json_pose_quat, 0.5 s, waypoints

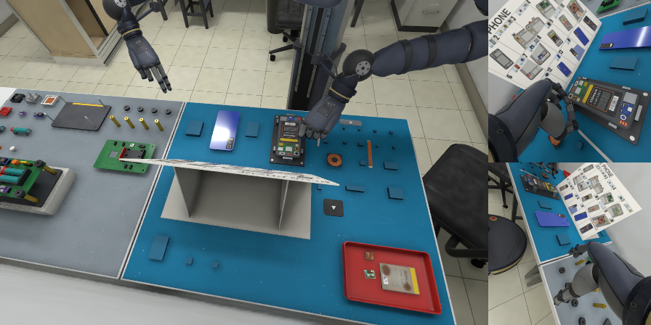R 353 -331 113, 0 1 -100, 29 96 1, 94, tips 15 -8 124, 24 101 126, 6 102 125, -10 40 66, -21 39 60. L 207 175 67, 0 -4 -100, -100 8 -1, 8, tips 18 -31 107, 18 -62 108, 6 -45 63, -10 -43 56, -22 -42 50. Base. Camera 633 324 649, -34 -36 -87, -65 76 -5
{"right": {"position": [0.353, -0.331, 0.113], "rotation": [0.000, -0.149, -0.989, -0.003], "gripper": 0.094, "thumb": [0.015, -0.008, 0.124], "index": [0.024, 0.101, 0.126], "middle": [0.006, 0.102, 0.125], "ring": [-0.010, 0.040, 0.066], "little": [-0.021, 0.039, 0.060]}, "left": {"position": [0.207, 0.175, 0.067], "rotation": [0.012, 0.679, -0.734, 0.015], "gripper": 0.008, "thumb": [0.018, -0.031, 0.107], "index": [0.018, -0.062, 0.108], "middle": [0.006, -0.045, 0.063], "ring": [-0.010, -0.043, 0.056], "little": [-0.022, -0.042, 0.050]}, "base": [0.000, 0.000, 0.000]}

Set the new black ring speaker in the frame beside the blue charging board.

{"right": {"gripper": 0.095, "thumb": [0.015, -0.009, 0.124], "ring": [-0.010, 0.041, 0.066]}, "left": {"position": [0.185, 0.094, 0.068], "rotation": [0.009, 0.439, -0.898, 0.009], "gripper": 0.000, "thumb": [0.018, -0.036, 0.104], "index": [0.019, -0.057, 0.106], "ring": [-0.010, -0.044, 0.056], "little": [-0.021, -0.042, 0.051]}}
